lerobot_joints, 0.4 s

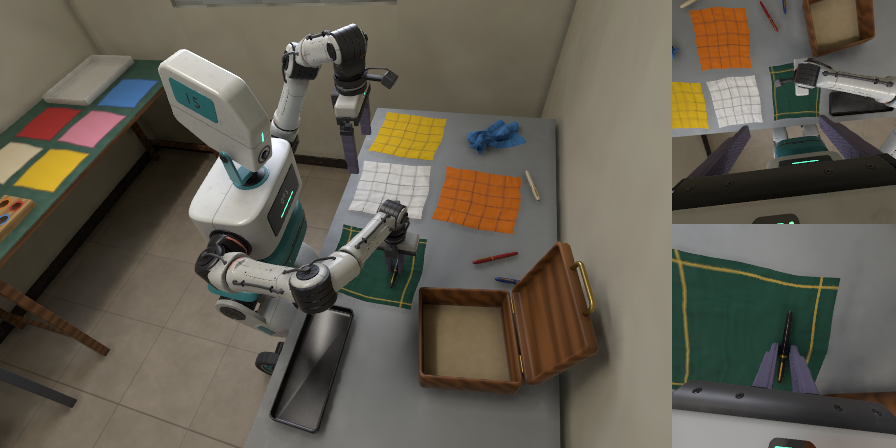R joints 108 14 -109 90 108 -76 -16, 457 -29 15, 0 0 -100, 100 -6 0, 22. L joints 156 2 -119 52 156 -115 47, 370 49 413, 0 0 -100, 0 -100 0, 128. Torso joints 223. Base. Camera 594 -657 1052, -27 57 -77, 96 25 -15
{"right_j1.pos": 108.3, "right_j2.pos": 14.3, "right_j3.pos": -108.8, "right_j4.pos": 90.0, "right_j5.pos": 108.2, "right_j6.pos": -76.3, "right_j7.pos": -16.1, "right_grip.pos": 17, "left_j1.pos": 156.1, "left_j2.pos": 2.5, "left_j3.pos": -119.4, "left_j4.pos": 52.5, "left_j5.pos": 155.8, "left_j6.pos": -115.1, "left_j7.pos": 47.4, "left_grip.pos": 100, "t1.pos": 223.3, "forward.pos": 0.0, "left.pos": 0.0, "turn_left.pos": 0.0}

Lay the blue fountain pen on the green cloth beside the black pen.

{"right_j1.pos": 110.0, "right_j2.pos": 14.6, "right_j3.pos": -106.9, "right_j4.pos": 89.5, "right_j5.pos": 109.8, "right_j6.pos": -79.0, "right_j7.pos": -16.6, "right_grip.pos": 17, "left_j1.pos": 156.1, "left_j2.pos": 2.5, "left_j3.pos": -119.3, "left_j4.pos": 52.5, "left_j5.pos": 155.8, "left_j6.pos": -115.1, "left_j7.pos": 47.4, "left_grip.pos": 100, "t1.pos": 223.3, "forward.pos": -0.2, "left.pos": 0.0, "turn_left.pos": 0.0}
